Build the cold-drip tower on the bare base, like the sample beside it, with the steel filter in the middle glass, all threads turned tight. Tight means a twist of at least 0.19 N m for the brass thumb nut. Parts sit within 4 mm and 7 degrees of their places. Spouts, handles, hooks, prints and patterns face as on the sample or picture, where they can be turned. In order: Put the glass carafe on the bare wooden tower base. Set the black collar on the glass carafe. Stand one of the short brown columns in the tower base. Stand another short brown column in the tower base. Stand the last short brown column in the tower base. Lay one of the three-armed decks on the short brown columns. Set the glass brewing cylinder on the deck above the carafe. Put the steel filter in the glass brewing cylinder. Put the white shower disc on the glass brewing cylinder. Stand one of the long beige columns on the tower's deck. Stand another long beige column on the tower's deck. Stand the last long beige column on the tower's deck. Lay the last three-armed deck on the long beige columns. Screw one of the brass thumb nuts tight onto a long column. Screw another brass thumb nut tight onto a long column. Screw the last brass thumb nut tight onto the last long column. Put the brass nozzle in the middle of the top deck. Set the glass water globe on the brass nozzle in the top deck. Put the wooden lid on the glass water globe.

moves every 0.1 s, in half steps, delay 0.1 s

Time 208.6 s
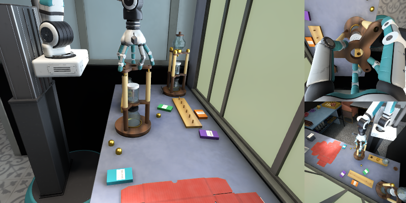C525 R482550451501600500431501572064t500458646i593470643m525536646r479528646l411471645e398435477

R500510500
R499508499
R499508499
R499508499
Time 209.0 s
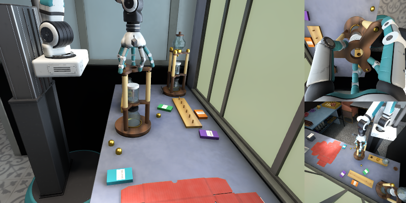C525 R483552450501600500431501572064t500458646i593470643m525536646r479528646l411471645e399435476

R497510500
R497506500
hold
hold
Rt500504499i498501501m498497499r502497499
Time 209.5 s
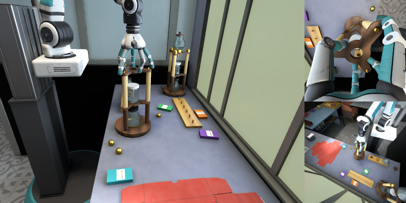C525 R482553451501600500431501572066t500457646i595470643m526536646r479528647l411471645e400435476

Rt500500499i500500501m500499500r500499500
R500500500t500499500i499500500m500501500r500501500
R500498500i499500500m500501500r500501500
R499496499t500499500i500500499m501501500r499502500
R499494499i499500500m501501500
R499490499t500495500i501500500m503504500r497505500l498500499
R499482499t500493500i508497496m505506500r493509500l488496494
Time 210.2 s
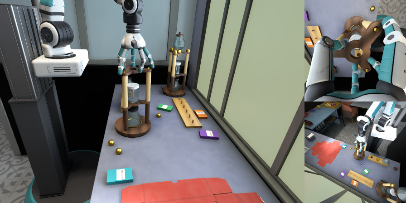C525 R482552451501600500431501572070t500455646i594470642m527538646r478531647l410471645e399435476

R499478499t500494500i510497494m504505500r493510500l487496492
R499478499t500497500i512496492m502502500l487496492
R499486499i511496491l489496492
Ri509497493m499499500l490497492
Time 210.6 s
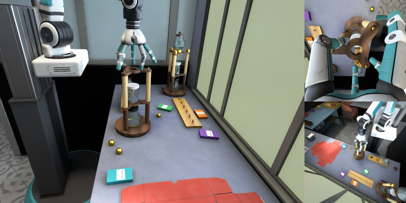C525 R482548450501600500431501572085t500450646i605466636m530542646r471540647l397467637e398435477

Ri506498495l492497493
hold
R499498501l497499498
R499490501
